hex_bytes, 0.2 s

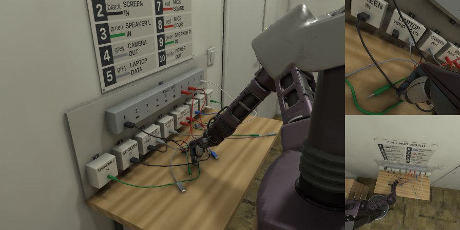R 55 537 799, -14 98 -11, -60 0 80, 0, tips 10 36 105, 15 41 105, 5 37 56, -8 34 50, -17 34 45. Base. Camera 1422, -2 40 92, 100 5 0

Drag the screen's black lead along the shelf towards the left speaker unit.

84A75779D8348226DEFFF8008008008008008008008017ED8017FE7F07F57F77F3800800800
